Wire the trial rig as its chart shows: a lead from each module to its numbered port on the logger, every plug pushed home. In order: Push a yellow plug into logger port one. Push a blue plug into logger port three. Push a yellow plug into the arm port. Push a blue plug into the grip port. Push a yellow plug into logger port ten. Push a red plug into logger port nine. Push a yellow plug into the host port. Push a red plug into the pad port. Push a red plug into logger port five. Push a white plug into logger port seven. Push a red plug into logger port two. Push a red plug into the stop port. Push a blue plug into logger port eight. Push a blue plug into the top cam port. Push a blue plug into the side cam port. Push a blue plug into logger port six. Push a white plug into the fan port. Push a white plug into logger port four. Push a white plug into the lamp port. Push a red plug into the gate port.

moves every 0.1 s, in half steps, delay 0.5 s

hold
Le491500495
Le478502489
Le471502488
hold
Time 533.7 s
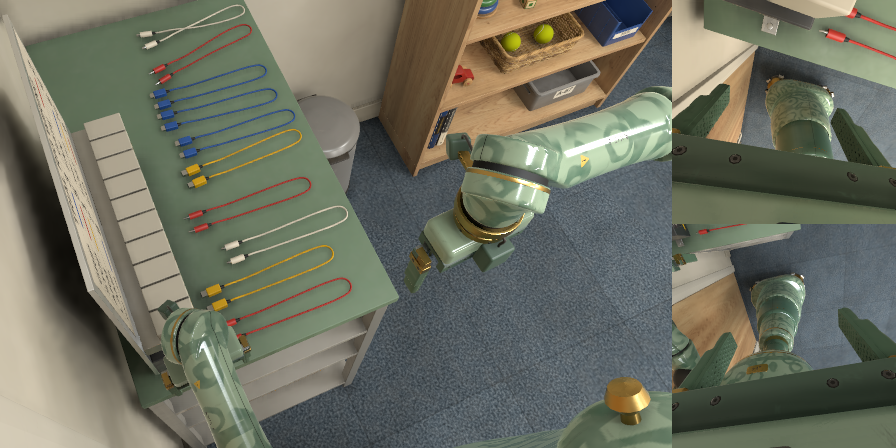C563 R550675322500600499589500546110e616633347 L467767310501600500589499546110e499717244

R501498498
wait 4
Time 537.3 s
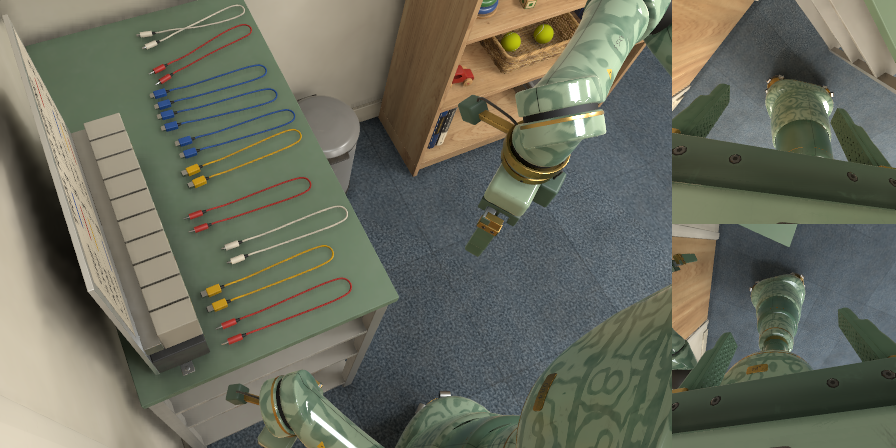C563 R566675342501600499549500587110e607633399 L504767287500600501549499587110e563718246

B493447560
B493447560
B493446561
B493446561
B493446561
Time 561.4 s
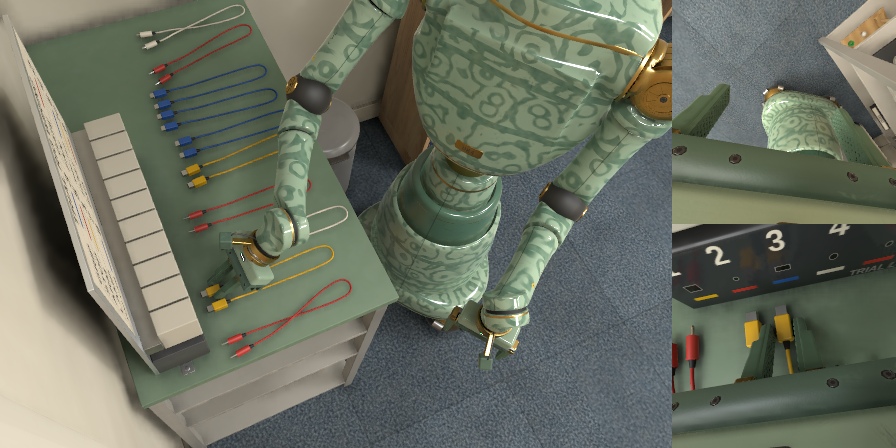C563 R460797357436570468457502590022e506753446 L595815338500600500414499551110e636769398

hold
hold
hold
hold
R506482502
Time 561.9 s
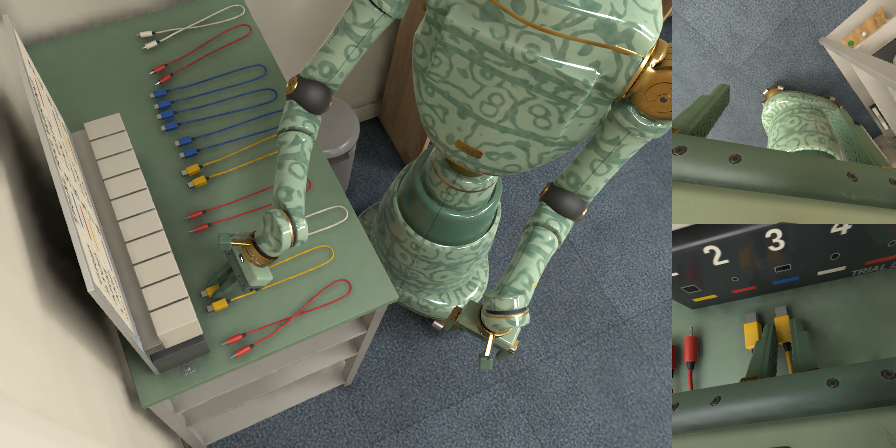C563 R460797357436570468457502590015e506753446 L595815338499600500414499551110e636769398

R513464500
R516454490
R514454478
R513456466502502501500e504484464
R514460462e507480458
R517472459500502500500
R517486459
R515506458499504502500
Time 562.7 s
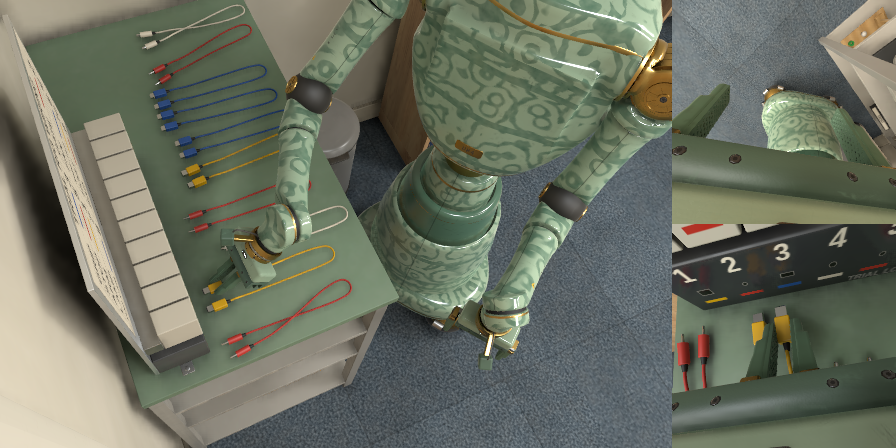C563 R463790356437570468457502590015e507752445 L595815338500600500414499551110e636769398

R515518458
R513518464498502499500
R506514474
R494512482
R486512488500500500500
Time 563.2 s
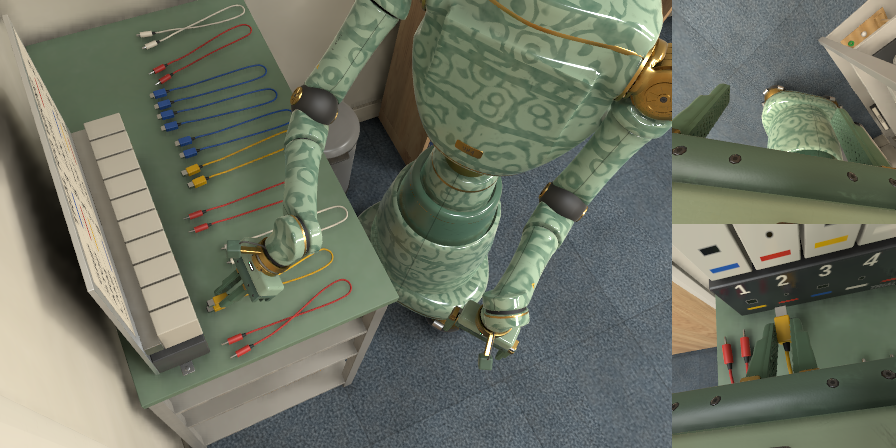C563 R467784346436570469458502591015e510747433 L595815338500600500414499551110e636769398

R490506494
R496502499
hold
hold
R494500498
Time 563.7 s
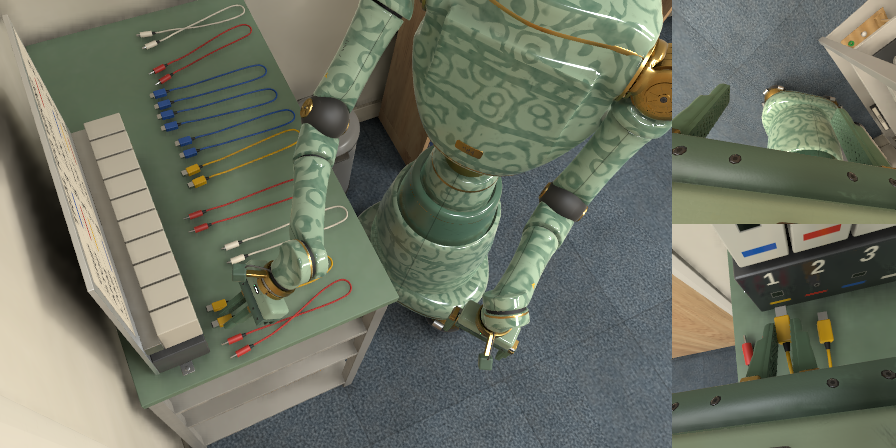C563 R467788338436570470460502592015e514742425 L595815338500600500414499551110e636769398

R488500495499500502500
R484498494
R481498494
R482498493
R480498493
